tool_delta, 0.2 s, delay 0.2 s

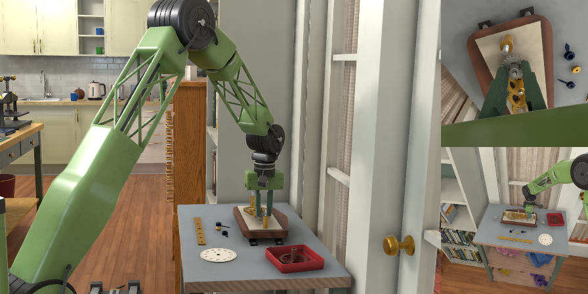R 136 457 1478, 0 100 0, -99 0 -11, 23. Base. Camera 526, 0 16 99, 100 -1 0

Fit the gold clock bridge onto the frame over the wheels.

R495513460500500500508 B500500500
